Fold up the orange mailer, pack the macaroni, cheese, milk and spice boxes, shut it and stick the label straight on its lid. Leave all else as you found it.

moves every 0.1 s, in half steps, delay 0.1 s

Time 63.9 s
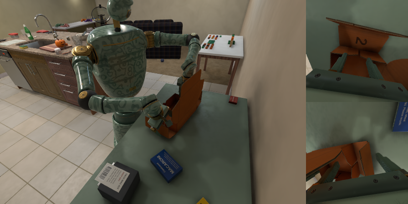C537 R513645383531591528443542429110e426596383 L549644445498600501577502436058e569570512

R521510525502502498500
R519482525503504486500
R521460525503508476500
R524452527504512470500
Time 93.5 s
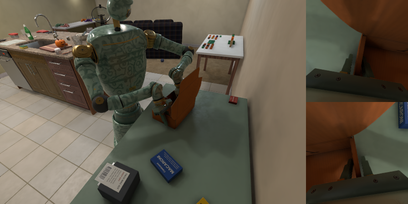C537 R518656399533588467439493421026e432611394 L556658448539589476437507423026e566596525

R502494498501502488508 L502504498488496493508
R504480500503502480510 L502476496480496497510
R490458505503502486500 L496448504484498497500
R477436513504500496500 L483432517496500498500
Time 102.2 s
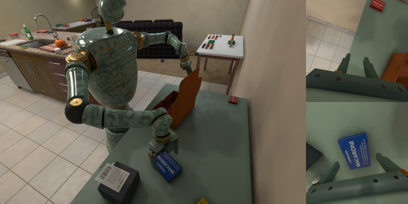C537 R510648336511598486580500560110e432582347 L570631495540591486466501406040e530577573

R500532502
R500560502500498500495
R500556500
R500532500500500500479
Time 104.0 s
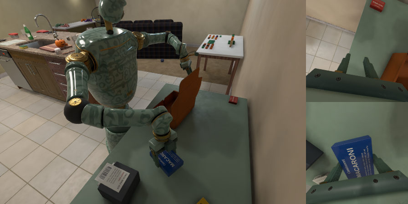C537 R509637337511598486580500560084e431579346 L570631495540591486466501406040e530577573

R477424547500496500500
R462454572500494500500
R453480589500494502500
R451494593500494502500
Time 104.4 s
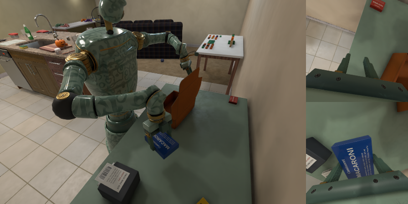C537 R503629350511598486578500563084e425573344 L570631495540591486466501406040e530577573

R452500597502494500500
R452500597502494500500
R454500597500494502500
R458502599500494502500
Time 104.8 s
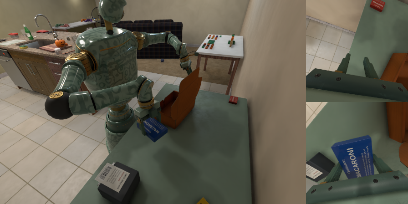C537 R493629371512598486575500566084e423572343 L570631495540591486466501406040e530577573

R480502601502494500500
R506502602502492500500
R536504594500492502500
R557506585500494502500
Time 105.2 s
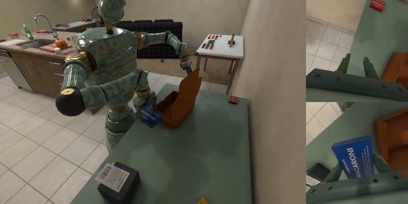C537 R493630391512598487571501570084e436571347 L570631495540591487466501406040e530577573

R571504578502494500500
R575502576502494498500
R574502574502494498500
R574502574500494498500
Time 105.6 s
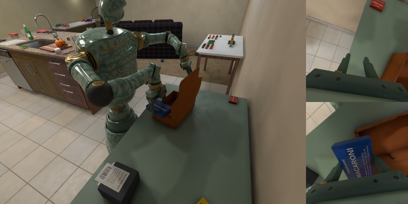C537 R509631408512599488569500573084e456571359 L570631495540591487466501406040e530577573

R576504574500494498500
R576504574500492498500
R576502574
R574502574502494498500
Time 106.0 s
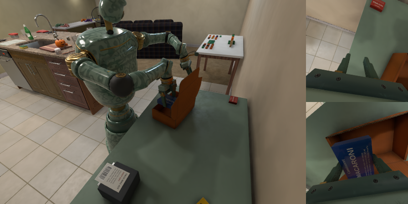C537 R525632423513598488565501576084e471572375 L570631495540591487466501406040e530577573

R574504574502492498500
R570504570500494498500
R545504543500496498500
R517504515
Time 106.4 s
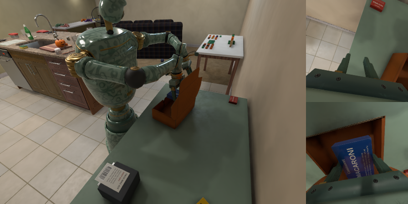C537 R539634437513599489562501578084e480574392 L570631496540591486466501406040e530577573

R502504498
R498500498
hold
hold
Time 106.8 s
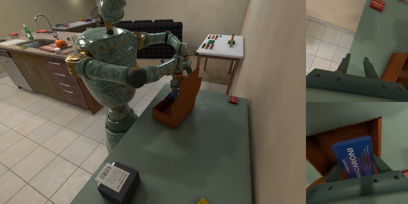C537 R539634437514598489562500579084e480575392 L570631495540591486466501406040e530577573

hold
hold
hold
R498498498
hold
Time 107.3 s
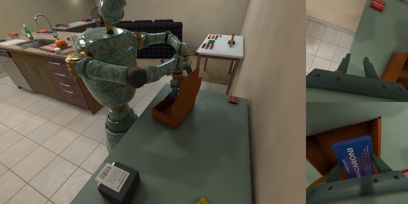C537 R539634437514598489562500579084e480575392 L570631495540591486466501406040e530577573

hold
hold
R500540500e498534506
R500582498
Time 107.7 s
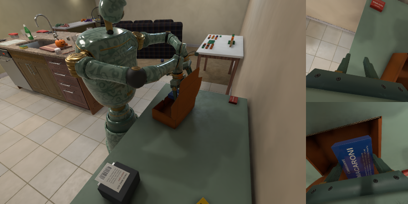C537 R539637436514598489562500579084e480577392 L570631495540591486466501406040e530577573

R500602500
R498596500
R498566502500500500500
R498534502500500500512
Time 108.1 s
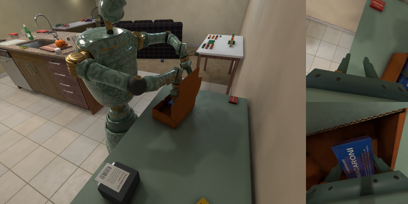C537 R539655436513599489562500578084e478589395 L570631495540591486466501406040e530577573

R498510500
hold
hold
hold
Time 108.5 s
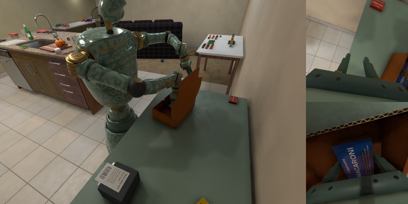C537 R539658436513599489562500578096e478590395 L570631495540591486466501406040e530577573

hold
hold
R500498502
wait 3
R498456500
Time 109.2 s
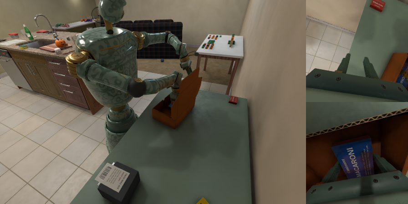C537 R539658436513599489562500578096e478590395 L570631495540591486466501406040e530577573

R498414500
R496396498500498500500
R488400497500492500497
R465414486500476500500
